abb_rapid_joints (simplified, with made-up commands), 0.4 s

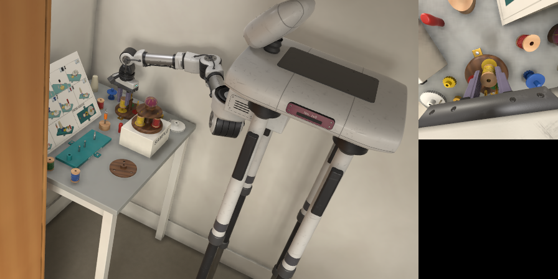R joints 63 94 -104 77 -83 77 -72, 783 -263 70, -1 0 -100, 100 -10 -1, 31. Torso joints 673. Base. Camera -38 1296 1170, 20 -80 -57, -90 -38 23
MoveAbsJ [63.1,93.9,-104.2,76.8,-82.6,77.4,-72.1], v10, fine, tool0;
g_MoveTo 30.8;
Set_torso [673.5];
Set_base [0.0,0.0,0.0];

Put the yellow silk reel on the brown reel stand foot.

MoveAbsJ [62.8,92.2,-105.6,76.3,-84.0,75.7,-72.1], v60, fine, tool0;
g_MoveTo 45.8;
Set_base [-0.1,0.0,0.0];
